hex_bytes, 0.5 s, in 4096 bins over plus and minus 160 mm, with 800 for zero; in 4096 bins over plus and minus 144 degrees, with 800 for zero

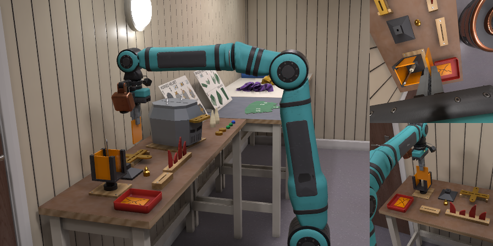R -196 379 1602, 1 100 0, 94 0 -34, 3. Camera 641, -1 24 97, 100 4 0

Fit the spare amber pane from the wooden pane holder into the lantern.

6135FB918800800800FF1
